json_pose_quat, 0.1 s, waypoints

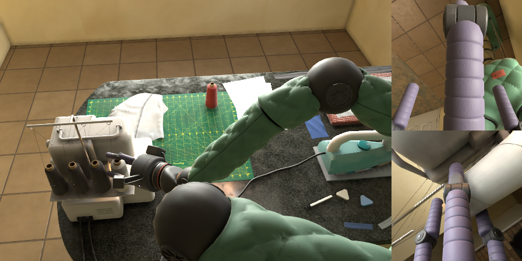R 740 -434 252, 77 -55 -31, -27 17 -95, 42. L 571 -20 426, 0 0 -100, 0 -100 0, 102. Camera 586 143 971, -6 -68 -73, -100 9 0
{"right": {"position": [0.740, -0.434, 0.252], "rotation": [0.264, -0.378, 0.717, -0.523], "gripper": 0.042}, "left": {"position": [0.571, -0.020, 0.426], "rotation": [0.001, -1.000, 0.000, 0.001], "gripper": 0.102}}

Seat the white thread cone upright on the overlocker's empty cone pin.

{"right": {"position": [0.740, -0.434, 0.250], "rotation": [0.267, -0.377, 0.717, -0.522], "gripper": 0.051}, "left": {"position": [0.571, -0.020, 0.427]}}
